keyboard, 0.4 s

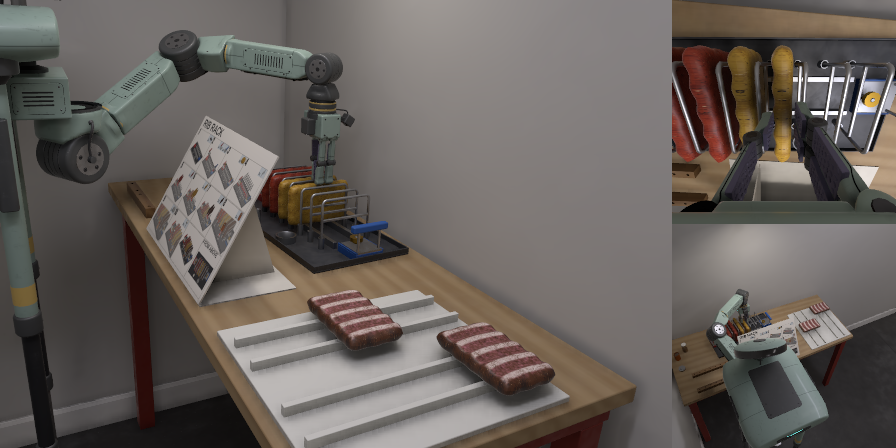R -21 374 1399, 0 100 0, 53 0 -85, 25. Base. Camera 505, 2 34 94, 100 -5 0

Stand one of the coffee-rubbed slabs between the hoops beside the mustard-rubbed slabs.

> r30 s12 i2 e6 j1 z7
